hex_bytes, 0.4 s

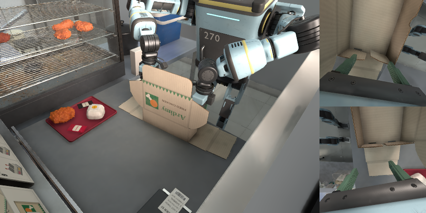R -39 514 829, -2 100 0, -43 -1 -90, 89. L 183 542 647, 1 100 2, 56 -2 83, 90. Base. Camera 630, 2 61 79, 100 -3 0

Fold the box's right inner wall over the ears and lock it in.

2D677895084078D3A430D8008008008008008002E4800800800
